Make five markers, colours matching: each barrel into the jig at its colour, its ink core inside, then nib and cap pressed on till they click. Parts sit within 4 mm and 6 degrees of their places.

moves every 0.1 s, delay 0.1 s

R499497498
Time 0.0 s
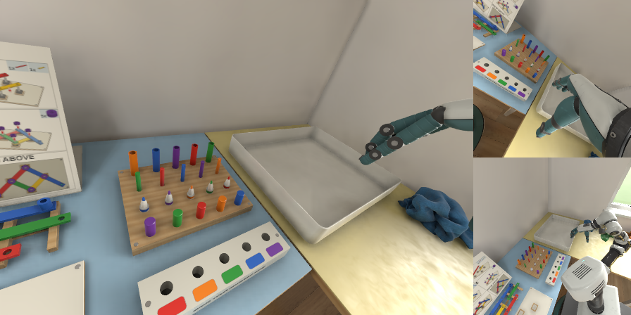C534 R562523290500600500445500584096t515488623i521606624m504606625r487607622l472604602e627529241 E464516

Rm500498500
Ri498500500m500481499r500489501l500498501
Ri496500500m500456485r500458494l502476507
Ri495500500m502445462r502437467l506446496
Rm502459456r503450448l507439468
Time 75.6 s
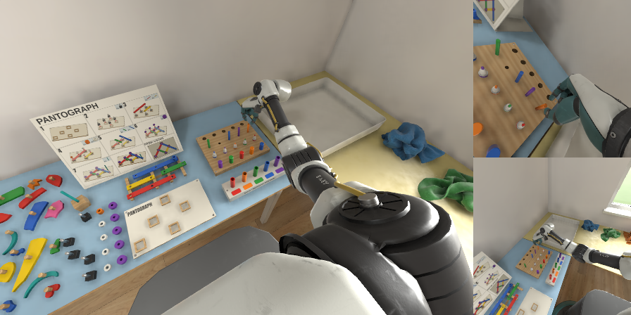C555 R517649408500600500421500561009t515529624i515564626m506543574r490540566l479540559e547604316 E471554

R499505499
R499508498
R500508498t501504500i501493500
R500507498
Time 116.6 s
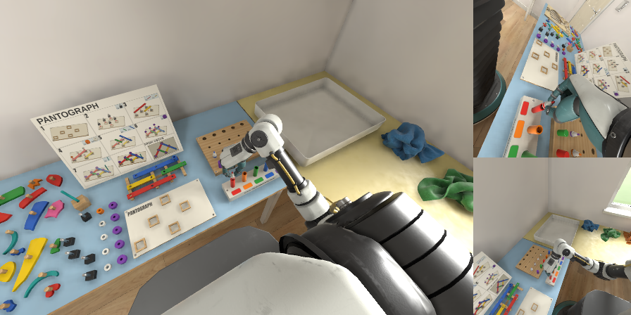C555 R499642333497600500403497477001t515535624i516557625m507545563r490543556l478542551e563623281 E471554

R499504500
R499505499
R499505499
R500504499
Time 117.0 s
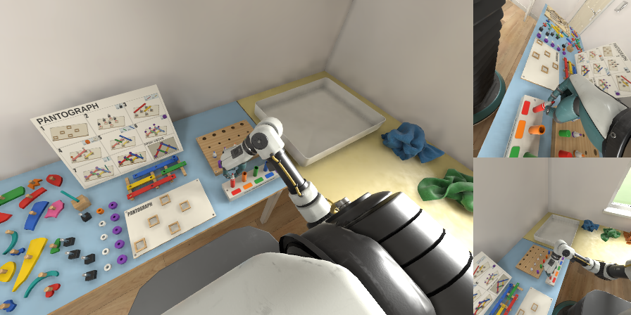C555 R499644333496600500403496477001t515535624i516557625m507545563r490543556l478542551e564623279 E471554

R500504499
R500506498
R500508498
R501510498
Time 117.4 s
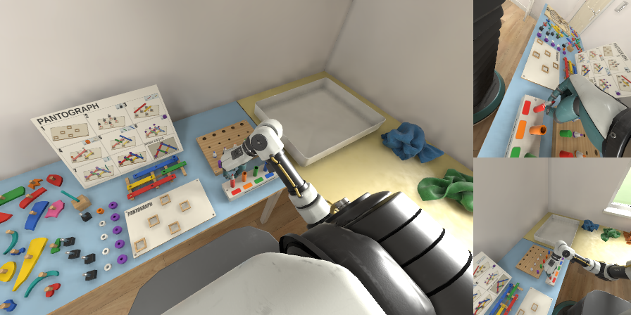C555 R499645333495600500403495477001t515535624i516557625m507545563r490543556l478542551e564624279 E471554

R501511498
R501513498
R501515498
R499499501499500499500
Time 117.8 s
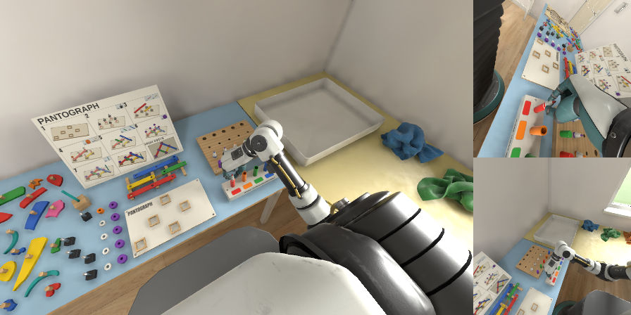C555 R499646333495600501403495477001t515535623i516557625m507545563r490543556l478542551e564624279 E471554

hold
hold
hold
hold
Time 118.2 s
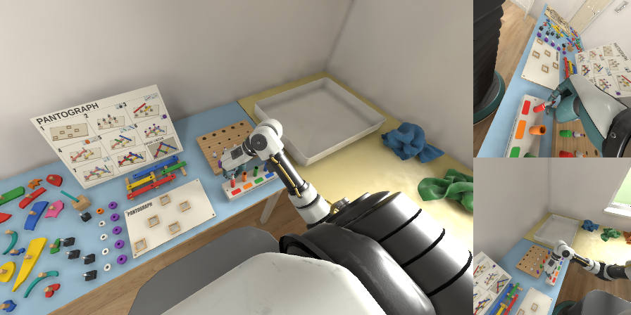C555 R499645333495600500403496477001t515535624i516557625m507545563r490543556l478542551e564624278 E471554

hold
hold
hold
hold
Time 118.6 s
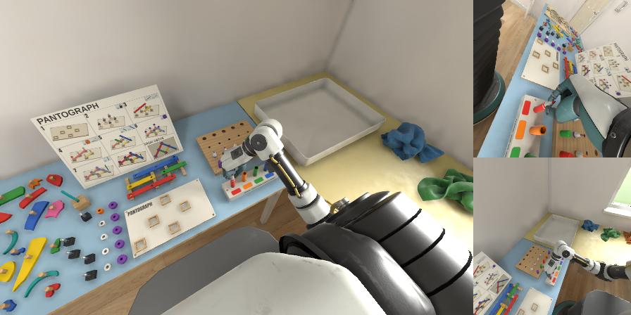C555 R499645333495600500403496477001t515535624i516557625m507545563r490543556l478542551e564624279 E471554

hold
hold
hold
R500499500t501509498
R500497500t500504499i500496499
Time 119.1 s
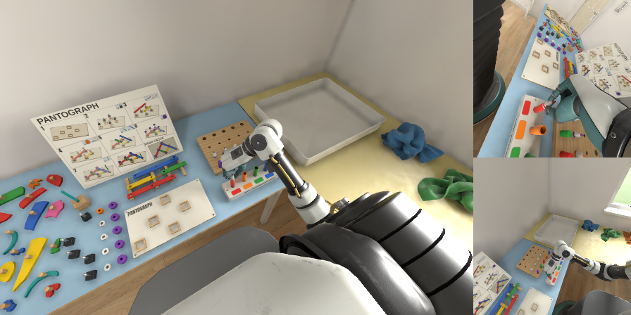C555 R499645333495600500403496477001t515535624i516557625m507545563r490543556l478542551e564624279 E471554

Rt500499500i500501500
R499496499t500497500i500503500
R499490499500501500500t500496500i500504500
R499483499500502500500
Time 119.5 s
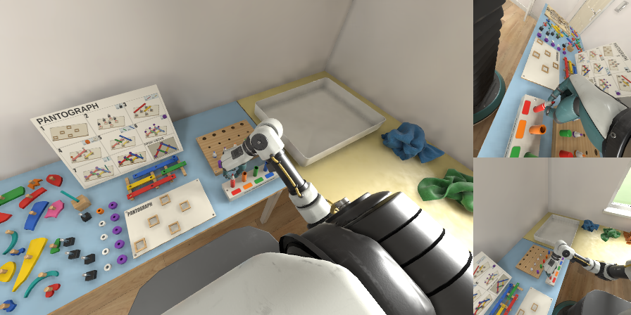C555 R499645333496600500403496477004t515533624i516559625m507545563r490543556l478542551e564623279 E471554

R499478500500504499500i499503500m500500502r500499502l500499501
R499477502500506499500t500499500i499503500m500499507r500498506l501498505
R500483512500508500500t500499500m499500506r500499504l500499503
R500492524499510500500m499500503r500497504l501499505
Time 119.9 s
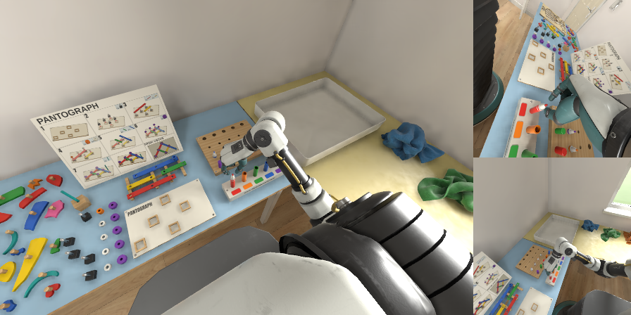C555 R499636333496600500402496482009t515530624i516563625m507544565r490542558l478541553e567621282 E471554

R501501538499513499500m500498504r500498504l501499504
R501508548500515499500m500499504
R501512551500517499500m500499504l500500502
R501515552501517498500r500500502l500500501
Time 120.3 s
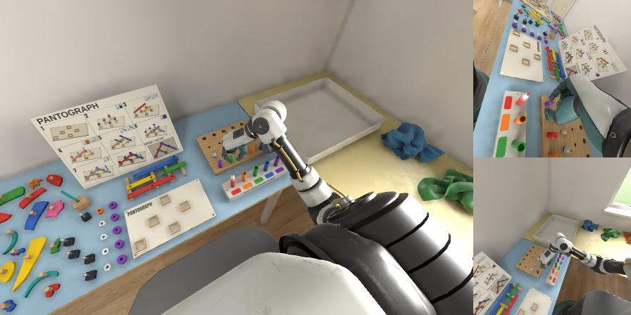C555 R500636348497600499400497501009t515530624i515565625m506542571r490539564l479539558e564619290 E471554

R501517551501517498500m500501502
R501518549501517499500r500501501
R501519543501516499500r500501501
R501519537501514499500
